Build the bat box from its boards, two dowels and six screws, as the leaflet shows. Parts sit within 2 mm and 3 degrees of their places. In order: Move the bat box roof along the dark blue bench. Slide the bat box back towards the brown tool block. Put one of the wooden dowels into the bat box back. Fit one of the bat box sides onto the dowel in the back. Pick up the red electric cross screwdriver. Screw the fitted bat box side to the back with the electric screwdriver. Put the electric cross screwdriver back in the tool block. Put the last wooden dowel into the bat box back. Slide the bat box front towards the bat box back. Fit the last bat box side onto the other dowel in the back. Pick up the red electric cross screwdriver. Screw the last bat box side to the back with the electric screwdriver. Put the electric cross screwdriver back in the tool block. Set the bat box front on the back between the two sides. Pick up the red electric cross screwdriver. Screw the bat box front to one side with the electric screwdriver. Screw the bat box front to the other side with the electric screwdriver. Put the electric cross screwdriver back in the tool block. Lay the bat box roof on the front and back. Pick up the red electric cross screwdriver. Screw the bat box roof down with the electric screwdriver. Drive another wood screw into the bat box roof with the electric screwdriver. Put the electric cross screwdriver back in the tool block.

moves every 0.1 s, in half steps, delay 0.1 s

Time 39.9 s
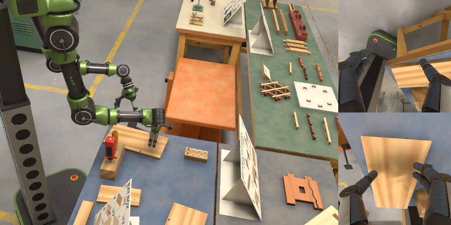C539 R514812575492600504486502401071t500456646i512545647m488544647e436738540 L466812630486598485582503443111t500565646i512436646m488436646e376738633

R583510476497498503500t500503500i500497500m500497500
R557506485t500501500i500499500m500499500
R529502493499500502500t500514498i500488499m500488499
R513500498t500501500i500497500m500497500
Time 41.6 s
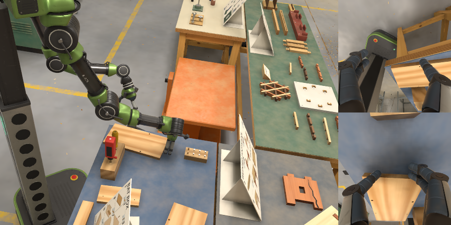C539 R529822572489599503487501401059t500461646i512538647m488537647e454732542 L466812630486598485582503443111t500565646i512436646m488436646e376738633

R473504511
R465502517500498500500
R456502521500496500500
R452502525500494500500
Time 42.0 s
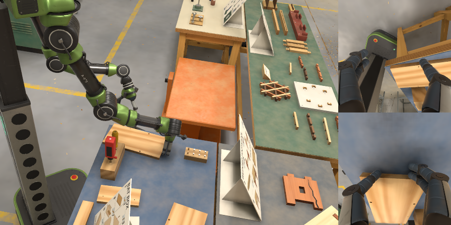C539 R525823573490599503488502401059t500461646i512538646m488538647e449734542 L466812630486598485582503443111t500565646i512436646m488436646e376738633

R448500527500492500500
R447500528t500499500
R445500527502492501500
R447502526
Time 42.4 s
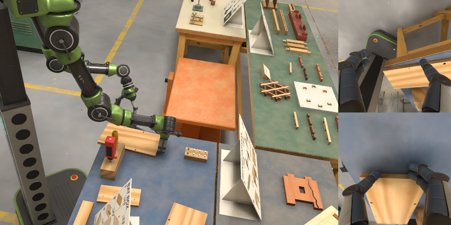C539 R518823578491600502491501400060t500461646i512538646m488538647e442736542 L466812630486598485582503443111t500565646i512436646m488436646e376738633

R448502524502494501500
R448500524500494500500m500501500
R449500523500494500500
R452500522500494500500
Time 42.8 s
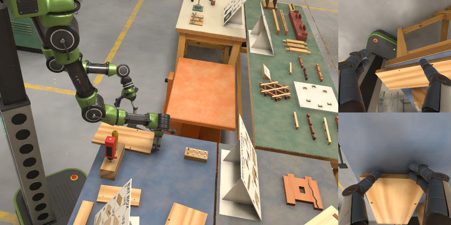C539 R510823581491600502495501400060t500461646i512538646m488538647e435738542 L466812630486598485582503443111t500565646i512436646m488436646e376738633

R460500516
R470500514502496501500
hold
hold
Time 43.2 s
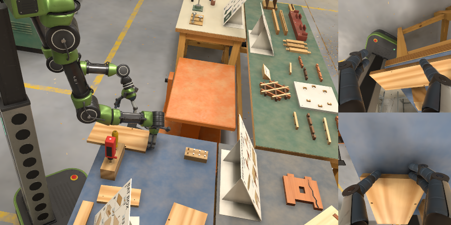C539 R505823584491600501497501400060t500461646i512538646m488538647e431739541 L466812630486598485582503443111t500565646i512436646m488436646e376738633

Ri500499501
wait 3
R496502499
Ri500498500
Rm500499500
hold
Rt500499499
hold
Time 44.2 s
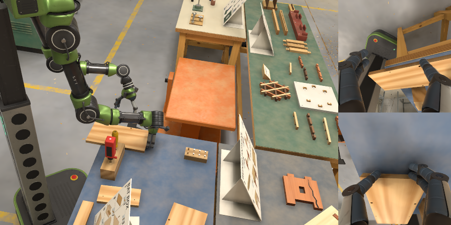C539 R504823584490600501498501400060t500460645i512538647m488538647e431739541 L466812630486598485582503443111t500565646i512436646m488436646e376738633

R494502500
R492502504
R484502507
R475500511t500500501
R468500513502498501500
R464500514
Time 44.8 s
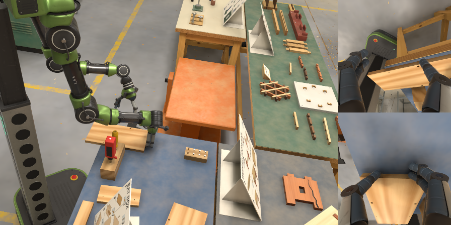C539 R502823585490600501498501400060t500460645i512538647m488538647e429739541 L466812630486598485582503443111t500565646i512436646m488436646e376738633

R464500514t500501500
R464502514500498500500t500501500
R466502513
R470500511
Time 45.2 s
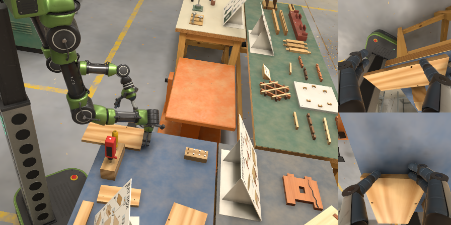C539 R497823587490600501499501400060t500461645i512537647m488538647e425740540 L466812630486598485582503443111t500565646i512436646m488436646e376738633

R479500509
R490500505
R503496503i500501500
R510488498i500501500
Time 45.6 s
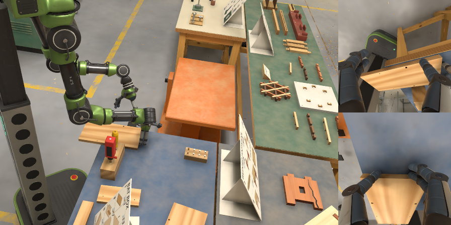C539 R494823589490600501500501400060t500461645i512537647m488538647e424740540 L466812630486598485582503443111t500565646i512436646m488436646e376738633

R513472498m500500499
R510454498
R503446500m500501500
R500452500
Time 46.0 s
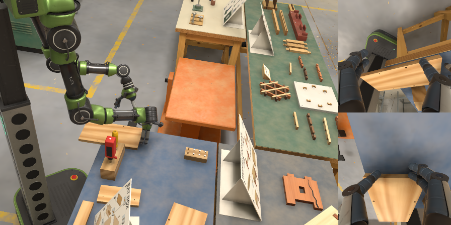C539 R496818588490600501500501400060t500461645i512538647m488538646e423740540 L466812630486598485582503443111t500565646i512436646m488436646e376738633

R497466500m500500501
hold
hold
hold
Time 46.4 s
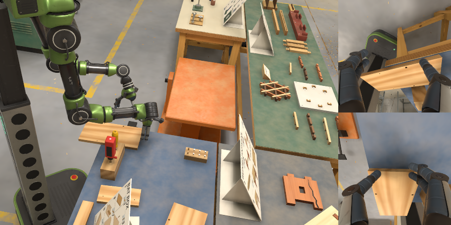C539 R496813588490600501500501400060t500461645i512538647m488538647e423740539 L466812630486598485582503443111t500565646i512436646m488436646e376738633

hold
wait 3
R507496498500504500500t500508500i500492500m500491500
R517496496500508500500t500512500i500488500m500488500
R536494489500516500500t500512500i500488500m500488500
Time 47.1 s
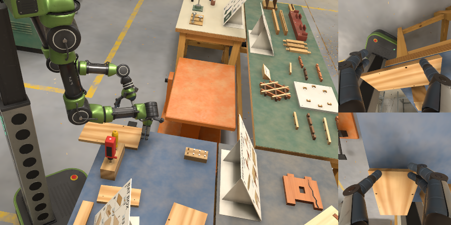C539 R497813588490599502498501400047t500467646i512532647m488532647e423740539 L466812630486598485582503443111t500565646i512436646m488436646e376738633

R555492484500524497500t500512500i500488500m500487500
R578490477500534497500t500512500i500488500m500488500
R593490474498542496500t500509497i500493498m500493498
R604488470498546496500t500503500i500497500m500496500
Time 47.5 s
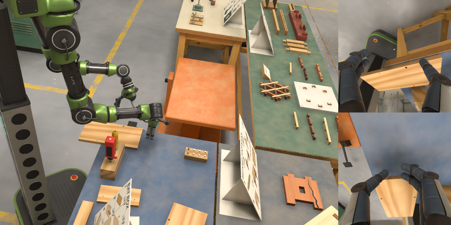C539 R508812585491600503482501402020t500482645i512519646m488518647e429739541 L466812630486598485582503443111t500565646i512436646m488436646e376738633

R608486468497548495500t500507498i500495498m500494498
R609484467497548495500t500516493i500487495m500486495
R609482467495548493500t500501500i500499500m500498500
R608478466495548493500t500506498i500494499m500494498
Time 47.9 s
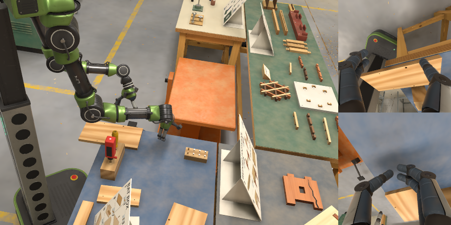C539 R526810580494600503456500410001t500492641i512511643m488509644e439737542 L466812630486598485582503443111t500565646i512436646m488436646e376738633

R608476466494548492500t500491504i500505503m500507503
R605476463495548493500t500493503
R601478465495546493500
R585488467497542495500
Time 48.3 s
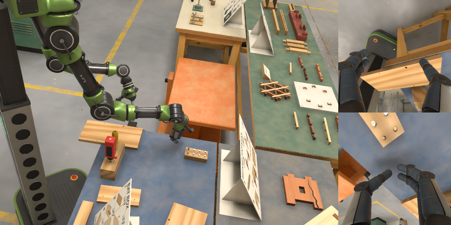C539 R544807575498600502434500425014t500484645i512515646m488515646e450733543 L466812630486598485582503443111t500565646i512436646m488436646e376738633

R570498473497536495500
R548512480495526496500
R529520488497516497500
R512522495498508499500
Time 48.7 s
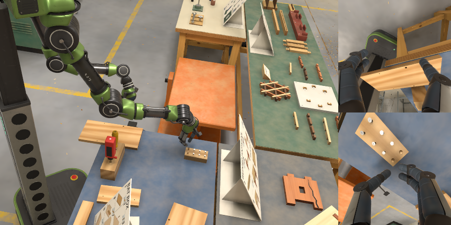C539 R554808571500600500422500437015t500483645i512515646m488516647e458730544 L466812630486598485582503443111t500565646i512436646m488436646e376738633

R504518498
R500512500
hold
hold
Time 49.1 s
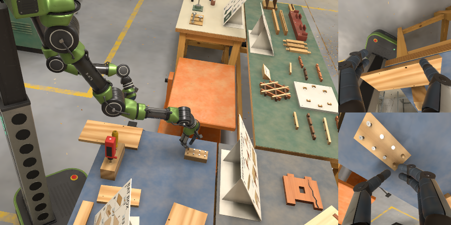C539 R555811571500600500421500438015t500483645i512515646m488516647e459729545 L466812630486598485582503443111t500565646i512436646m488436646e376738633

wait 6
R497496500
hold
hold
hold
R497504500
R497512500
R497518500
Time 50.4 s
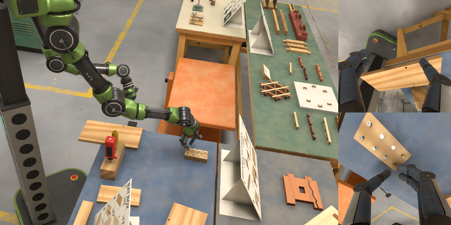C539 R554811571500600500421500438015t500483645i512515646m488516647e460729545 L466812630486598485582503443111t500565646i512436646m488436646e376738633

R499522502
R497520500
R497514500
R497508500
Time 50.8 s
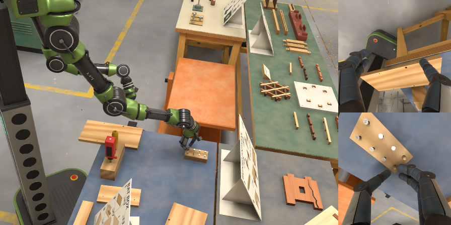C539 R555815571500600500421500438015t500483645i512515646m488516647e461728545 L466812630486598485582503443111t500565646i512436646m488436646e376738633

hold
hold
hold
hold
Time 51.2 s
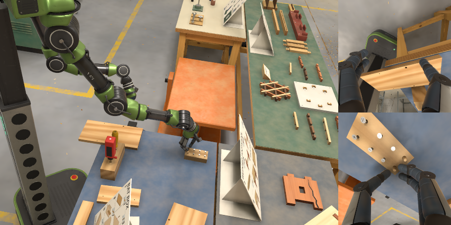C539 R555816571500600500421500438015t500483645i512515646m488516647e462728545 L466812630486598485582503443111t500565646i512436646m488436646e376738633

Rt500504500i500496500m500495500
hold
Rt500499500i500496500m500495500
Rt500498500i500495500m500495500
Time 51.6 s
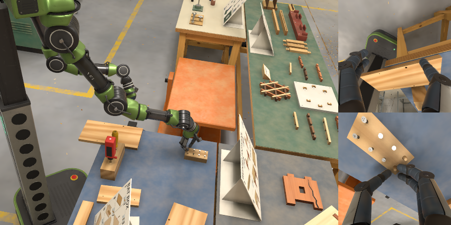C539 R555816571500600500421500438009t500486645i512512646m488512647e462728545 L466812630486598485582503443111t500565646i512436646m488436646e376738633

Rm500495500
Ri500495500m500495500
Rt500502499i500499499m500499499
Rt500505498i500498498m500497498
